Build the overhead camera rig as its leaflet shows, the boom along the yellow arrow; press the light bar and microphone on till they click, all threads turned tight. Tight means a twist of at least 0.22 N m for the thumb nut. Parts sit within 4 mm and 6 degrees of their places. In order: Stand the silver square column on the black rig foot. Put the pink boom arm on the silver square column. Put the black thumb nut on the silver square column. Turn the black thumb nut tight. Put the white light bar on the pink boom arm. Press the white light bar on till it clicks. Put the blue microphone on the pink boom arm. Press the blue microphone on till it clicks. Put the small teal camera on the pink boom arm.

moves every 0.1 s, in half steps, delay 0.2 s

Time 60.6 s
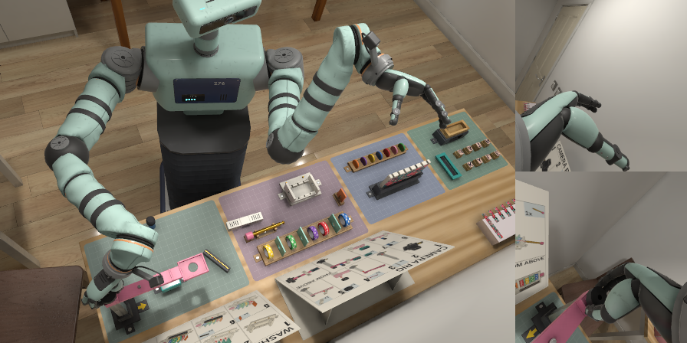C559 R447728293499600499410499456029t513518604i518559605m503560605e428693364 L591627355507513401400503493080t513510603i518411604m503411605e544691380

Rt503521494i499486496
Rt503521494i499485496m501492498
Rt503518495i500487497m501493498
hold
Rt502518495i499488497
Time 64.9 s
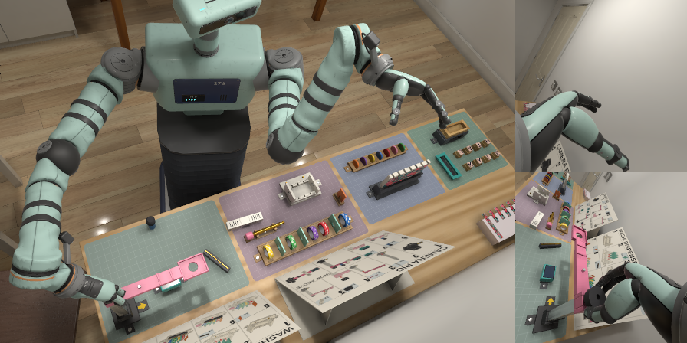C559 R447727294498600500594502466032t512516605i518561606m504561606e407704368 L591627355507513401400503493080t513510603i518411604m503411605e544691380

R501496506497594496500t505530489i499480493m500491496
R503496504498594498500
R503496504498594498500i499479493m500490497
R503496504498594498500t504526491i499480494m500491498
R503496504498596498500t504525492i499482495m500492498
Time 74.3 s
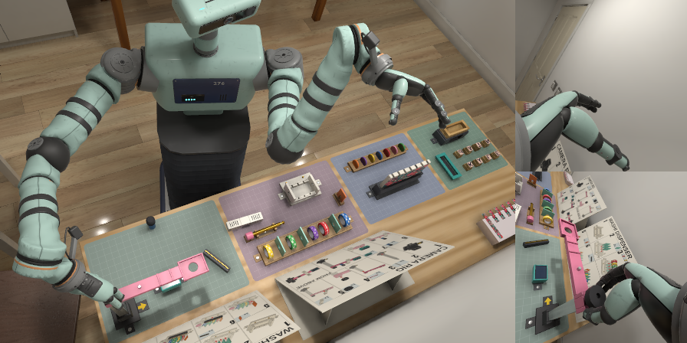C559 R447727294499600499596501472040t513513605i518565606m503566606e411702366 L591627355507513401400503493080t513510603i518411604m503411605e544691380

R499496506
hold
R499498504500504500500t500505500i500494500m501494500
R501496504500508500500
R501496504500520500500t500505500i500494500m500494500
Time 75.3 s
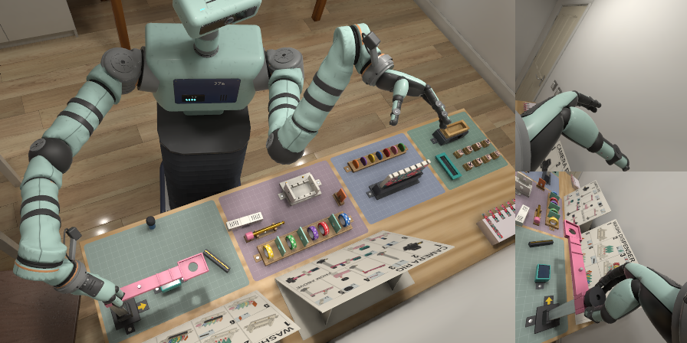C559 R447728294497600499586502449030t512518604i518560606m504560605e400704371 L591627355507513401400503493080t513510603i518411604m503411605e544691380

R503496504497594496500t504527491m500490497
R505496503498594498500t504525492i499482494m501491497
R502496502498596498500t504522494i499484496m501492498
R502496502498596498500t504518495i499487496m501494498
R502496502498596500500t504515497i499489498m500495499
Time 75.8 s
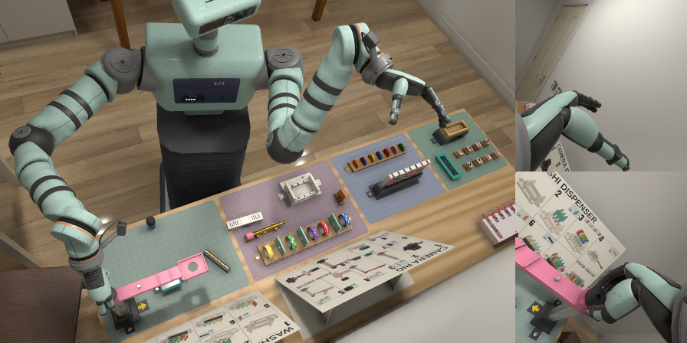C559 R447728294498600500513500401028t511519604i518559605m503559605e397698372 L591627355507512401400503493080t513510603i518411604m503411605e544691380

R503496504500596500500t503512497i499491498m500496499
R503496504500596500500t503512498
R500496502498596502500
R501496504498596502500t503516497i499488497m500495499
R503496504498596500500t502518496i499487497m500495499
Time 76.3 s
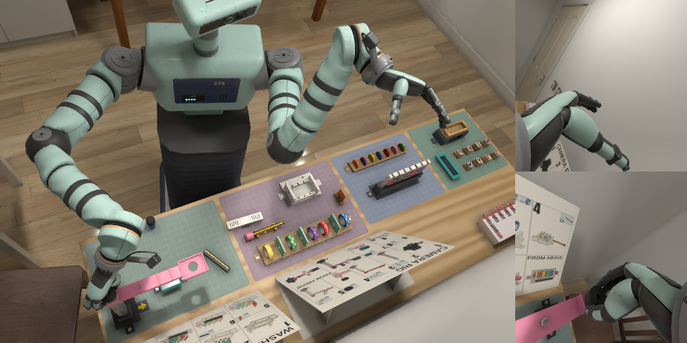C559 R447728294500600499430499429029t513518604i518560606m504559605e415691366 L591627355507513401400503493080t513510603i518411604m503411605e544691380

R503494504498576500500
R501494506500536502500t502517496
Rt503516496i499488497
Rt503515496i499489497
Rt502514497
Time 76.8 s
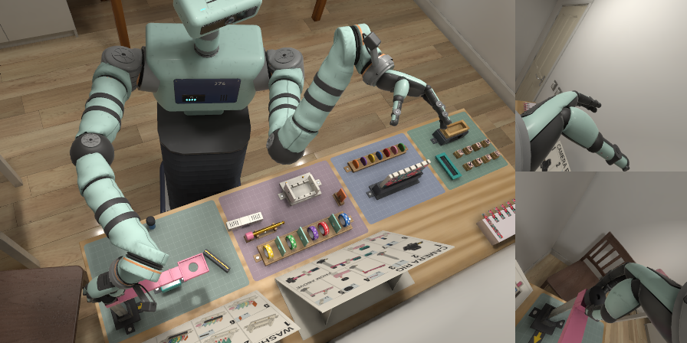C559 R447728294499600499402498482029t513518605i518560606m503559606e434689364 L592627355507513401400503493080t513510603i518411604m503411605e543691380

Rt502513497m500496499
Rt501514497
Rt501515496
R500494508
hold
Rt502516496i500488497m501495498
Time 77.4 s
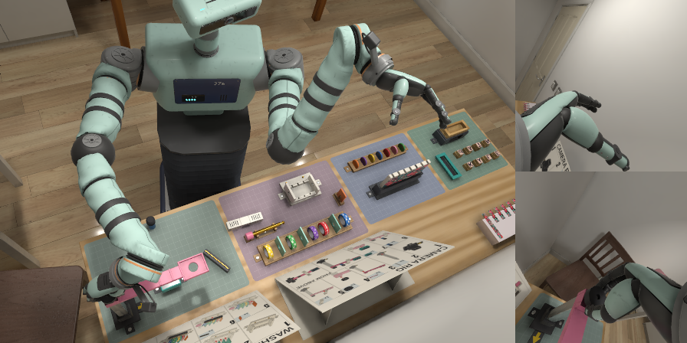C559 R447728294498600499402498482029t513518604i517560606m503559606e433689364 L592627355507513401400503493080t513510603i518411604m503411605e543691380

Rt502517496i500487497
Rt501513498i500490498m500496499
R501494506500492500500t500504499i500497499m500499499
R501496506500478500500t500499500i499501500m500501500
R499496504500446500500t500499500i499501500m500501500
R499496504502414500500t499498500i499501500m500502500
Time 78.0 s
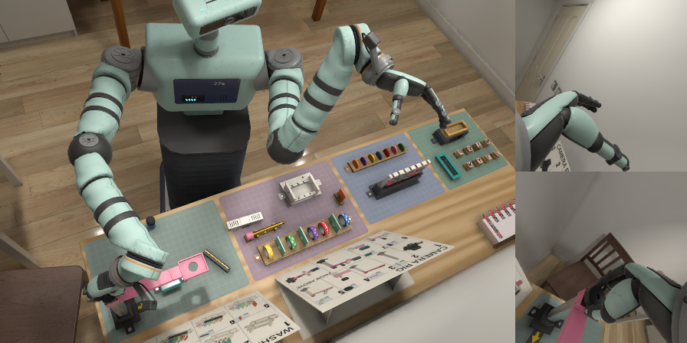C559 R447728294498600499403498474031t514517604i518562606m503560605e430689364 L592627355507513401400503493080t513510603i518411604m503411605e543691380

R499496504502402500500t499497500i500502500m500503500
R499496504502400500500t499495500i501503500m500506500e410524521
R501498504502400500500t500497500i501503499m500504500
R500498502502398500500t500499500i501501500
R500496502502398500500
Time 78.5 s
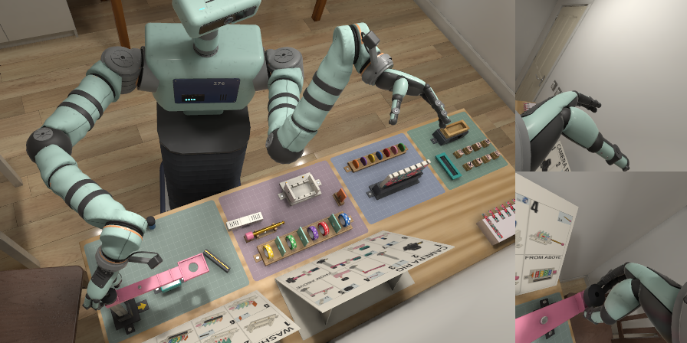C559 R447727295498600500459499409040t513513605i517566606m503565606e405694369 L591627355507513401400503493080t513510603i518411604m503411605e544691380

R500496502502400500500i500499500
R500498502502400498500
R498500502502400498500
R500498502502400500500
R500498502504400499500
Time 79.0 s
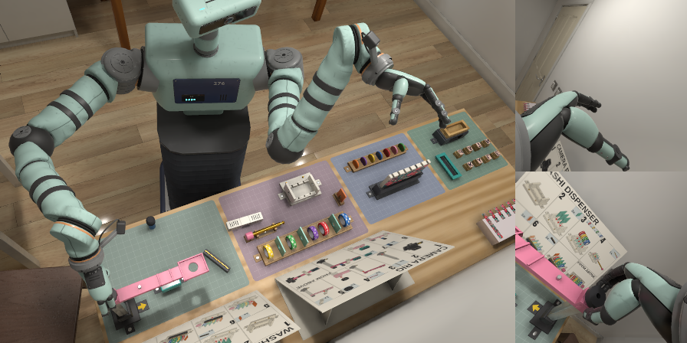C559 R447727295498600499551500414040t513513605i518565605m503566606e395702373 L591627355507513401400503493080t513510603i518411604m503411605e544691380

R502498502504400499500
R502498502500406500500
R503498505500440502500
hold
hold
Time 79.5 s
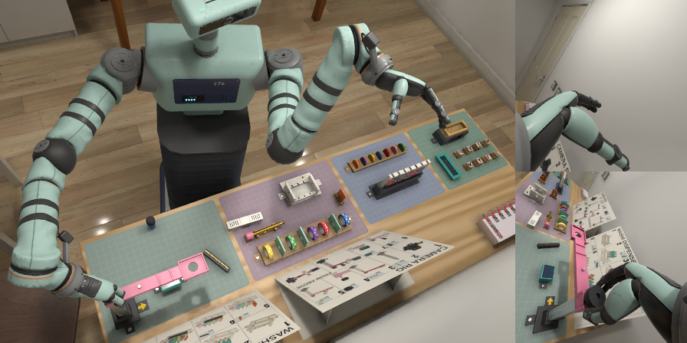C559 R447728294499600499598501480040t513513605i518565605m503566606e412701366 L592627355507513401400503493080t513510603i518411604m503411605e543691380

R499496504498500500500
hold
R501498504
hold
R501498504500502502500t500503500i500497500m500497500
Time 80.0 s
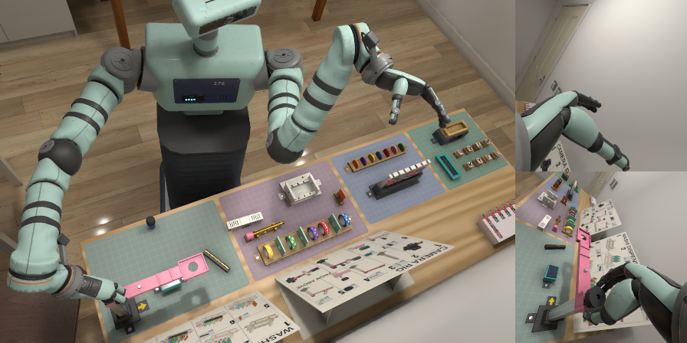C559 R447727294499600499598501481040t513513605i518565605m503566606e413701366 L591627355507513401400503493080t513510603i518411604m503411605e544691380

R501496506500506500500t500505500i500495500m500494500
R501496506500512500500i500495500
R501496504500526500500t500505500i500495500m500495500
R501496504500542500500t500505499m500498499
R501496504498566498500t502518495i500489497m500494497
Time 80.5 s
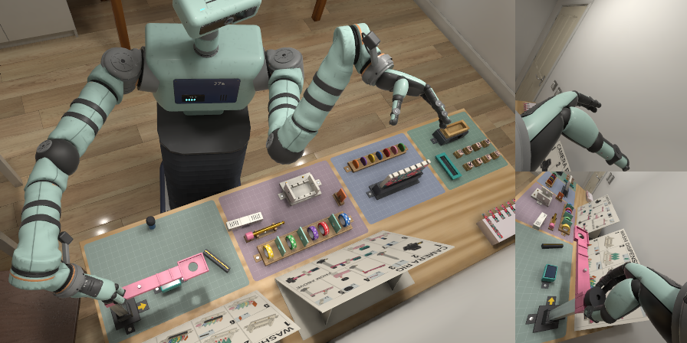C559 R447727294498600499595502470032t512517605i518561606m503561606e409703367 L592627355507513401400503493080t513510603i518411604m503411605e544691380

R499498504498586498500t504530489i499481494m500490496
R501496504498594498500t504531488i499480493m501489496
R503496504498594498500t504531489i499479493m501488497
R503496504498594498500t504529489
R503496504498596498500t504527490i499481494m500489497
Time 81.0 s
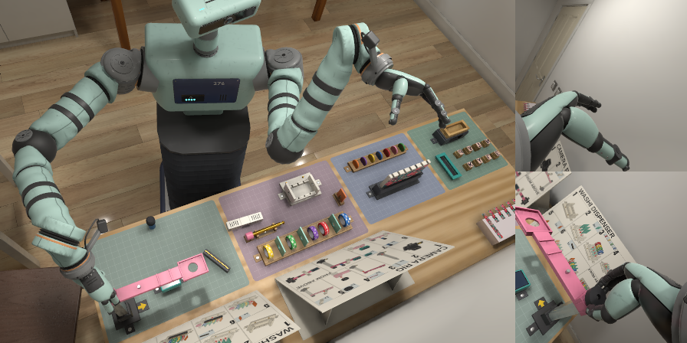C559 R447728294498600500547501412028t512519604i518560605m504560605e395702373 L591627356507512401400503493080t513510603i518411604m503411605e544691380

R503496504498596498500t504523493i498485496m500492498
R502496502498596500500t504518495i498488497m500493498
R500496502498596500500t503515497i499490498m500494499
R501496504498596500500t502512497i500491498m500495498
R501496504500596500500t501511498i500492499m500496499
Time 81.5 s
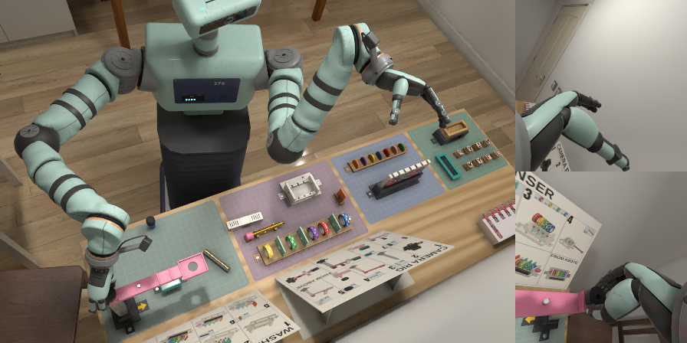C559 R447728294499600499460499409029t513519604i518560605m503560605e404694370 L591627355507513401400503493080t513510603i518411604m503411605e544691380

R502496502500596502500
R502496502500596502500t502516496i499489497m501495498
R501496504498588502500t503519495i499488497m501494498
R501494506498554502500
R502494508500520500500t503520494i499487496m500494498
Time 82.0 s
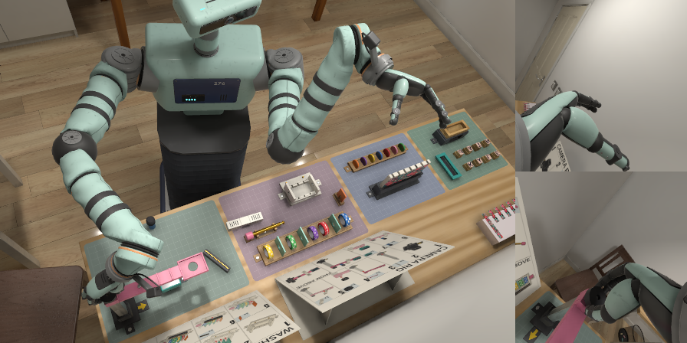C559 R447728294499600499404499474029t513518604i518560605m503559605e430689364 L592627355507513401400503493080t513510603i518411604m503411605e544691380

R499496506500504500500t503521494m500493498
hold
Ri500486496
hold
R501496506500494500500t501510498i500493499m500497499
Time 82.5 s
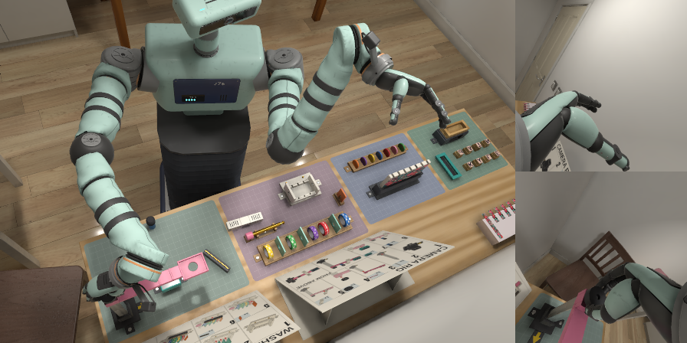C559 R447728294499600499402498482029t513519604i518560605m503559605e433689364 L591627355507512401400503493080t513510603i518411604m503411605e543691380

R499496506500486500500t500499500i499500500m500501500
R499498504500460500500i499501500
R499498504502426502500t499498500i499501500m500502500
R499496504502404500500t499498500i500502500m500502500
R499496504502400500500t499497500i500502500m500504500e406520520
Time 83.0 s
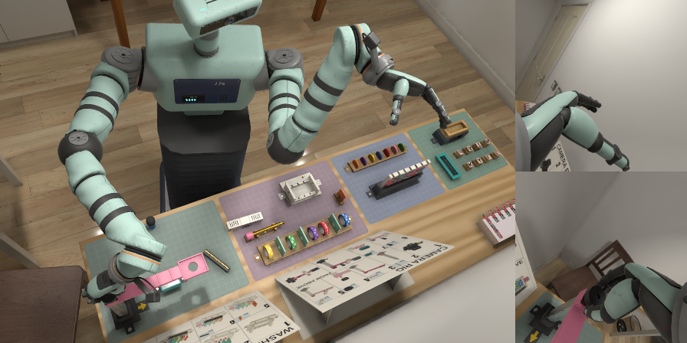C559 R447728294498600499412498452033t514517604i517563606m503561605e421689365 L592627355507513401400503493080t513510603i518411604m503411605e543691380

R501496504502400500500t499497500i500503500
R501498504502400500500i500502500
R500498502502398500500
R500496502502398498500t500499500
R498496502502400498500
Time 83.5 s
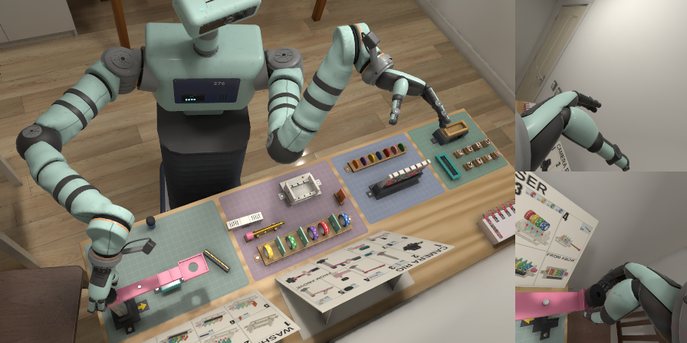C559 R447728295497600500489499401039t513514604i517566606m503565605e399696372 L591627355507513401400503493080t513510603i518411604m503411605e544691380

R498498502502400500500i500499500
R500498500502400500500
R502498500502400500500
R502498502502400500500m500501500
R502496502502400500500
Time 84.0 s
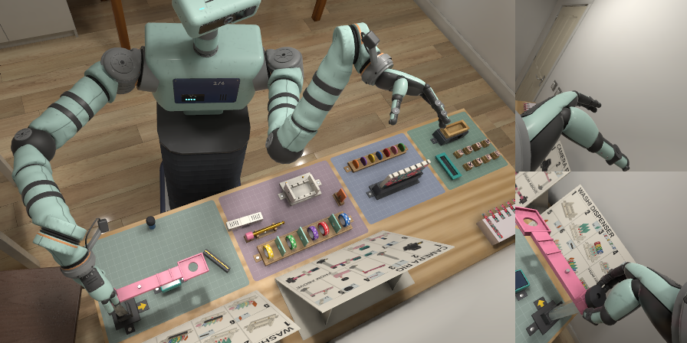C559 R447728294498600499575501434040t513513604i517566606m503565605e398703372 L591627355507513401400503493080t513510603i518411604m503411605e544691380

R503496504502426500500
R504498507500466502500
hold
hold
R499496504t500501500i501499500m501499500
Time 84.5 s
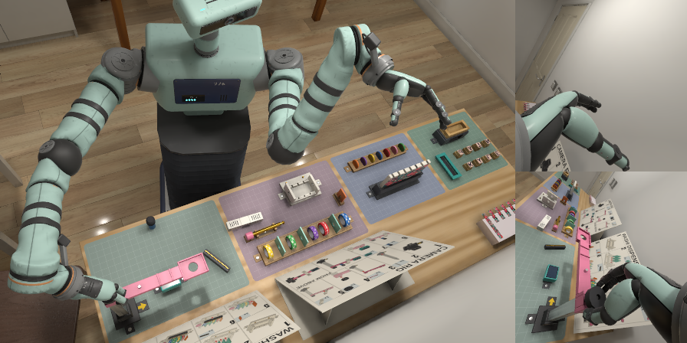C559 R447728294499600499598501481040t513513604i517566606m503566605e412701366 L592627355507513401400503493080t513510603i518411604m503411605e543691380

R501496504500506500500t500505500i501494500m501495500
R503498504500512500500m500495500
R501498504500526500500t500505500i500494500m500495500
R499496504498542500500t500501500i500499500m500496500
R499496504498566500500t501512498i499491498m500496499
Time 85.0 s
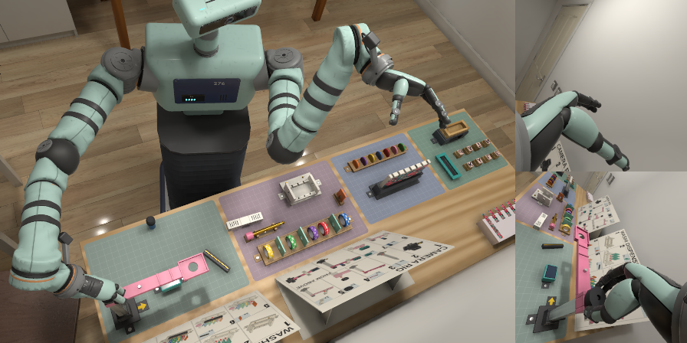C559 R447728294498600500596502470032t513516605i518561606m503561605e408702367 L592627355507513401400503493080t513510603i518411604m503411605e544691380

R499496504498586498500t503525493i499483495m500493497
R501496504498594498500t504533487i499478492m500490496
R503496504498594498500t504530489i499479493
R503496504498594498500m500490497
R503496504498596498500t504526491i498480494
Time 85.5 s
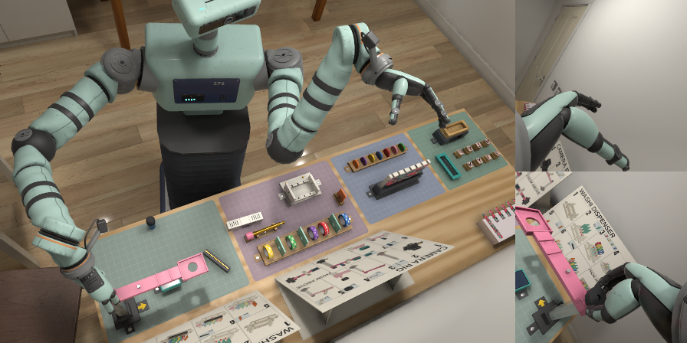C559 R447728295498600500548501412028t512519604i519559605m503560605e395701373 L591627355507512401400503493080t513510603i518411604m503411605e544691380

R503496504498596498500t504523493i498483495m501492498
R500496502498596498500t504518495i499486496m501494498
R500496502498596500500t504514497i499488497m501495499
R500496502498596500500t503511498i500490498m500496499
R503496504498596500500t502511498i499491498
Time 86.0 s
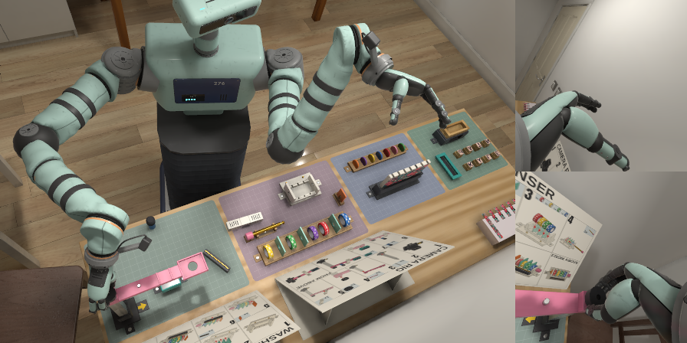C559 R447728295499600499460499408029t513518604i518560606m504560605e404693370 L591627355507513401400503493080t513510603i518411604m503411605e544691380

R503496504500596502500t501513497i499490498
R501496504500596502500t502517496i499488497m500495499
R501496504498590502500t502519495i499486496m500494498
R503494505498556502500t503521494i500485496
hold
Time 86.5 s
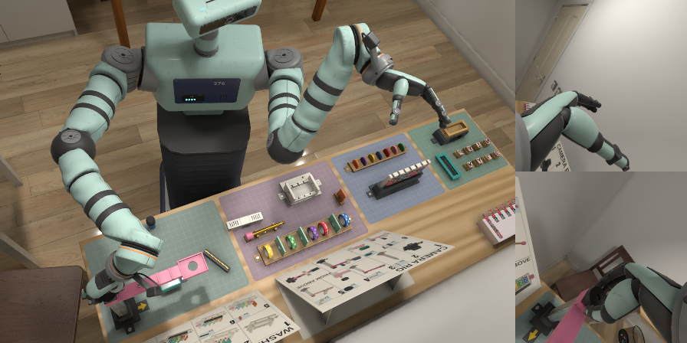C559 R447728294499600499404499474029t513518604i518559605m503559605e429689364 L592627355507513401400503493080t513510603i518411604m503411605e544691380

R499496506500502500500t503520495
hold
Rt502515497i499489498m500495499
R501496506500492500500t501505499i499496499m500498499
R501496506500478500500t500499500i500501500m500501500
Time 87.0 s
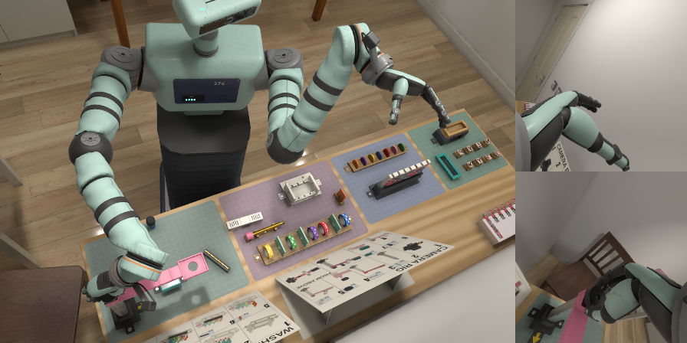C559 R447728294498600499402498482029t513518604i519560606m503559605e433689364 L591627355507512401400503493080t513510603i518411604m503411605e543691380

R499498504502446500500i500501500m500501500
R499498504502414502500t499498500i500501500m500502500
R499496504502402500500t499497500i500501500m500503500
R499496504502400500500t499495500i500504500m500505500e410522521
R500498502502400500500t500497500i500503499
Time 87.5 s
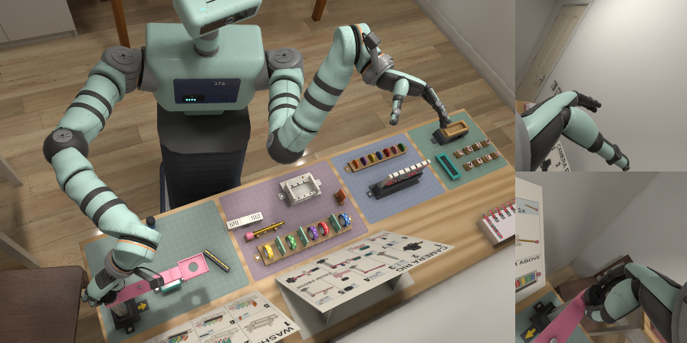C559 R447728295498600499428498430034t513516604i518563606m503562605e413691367 L592627355507512401400503493080t513510603i518411604m503411605e544691380

R502498502502398500500
R500496502502398500500
R498496502502400500500i499500500
R498498502502400498500i499499500
R500498502502400498500
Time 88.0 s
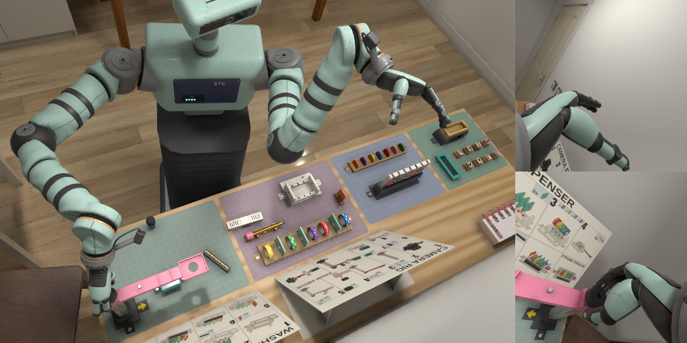C559 R447728295497600499516500401041t513513604i518566605m503566605e396698373 L591627355507513401400503493080t513510603i518411604m503411605e544691380

R500498502502400500500
R500498502504400499500
R502496502502400500500
R502496502500406500500
R503498504500440500500
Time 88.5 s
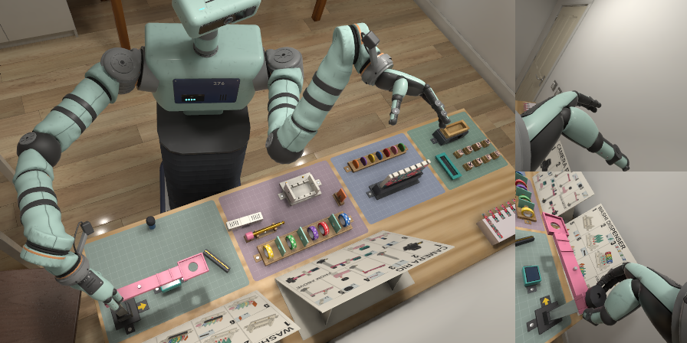C559 R446728294498600499590501456040t513513604i517565605m503566605e403703369 L591627355507513401400503493080t513510603i518411604m503411605e544691380

hold
hold
R499496506
Rt500503500i500498500m501497500
R501498504500506502500t500505500i500495500m501495500
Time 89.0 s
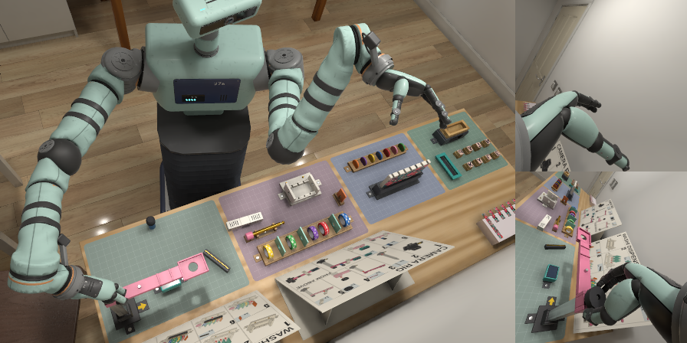C559 R447728294499600499598501481040t513513604i517565605m503566605e412701366 L591627356507512401400503493080t513510603i518411604m503411605e543691380

R503498504500514500500m500495500
R503496504500526500500t500504500i500495500m500495500
R499496504500542500500t500501500i501500500m500499500
R499496504498564500500t501513497i500493498m500496498
R499496504498584498500t503526492i499485496m500492497
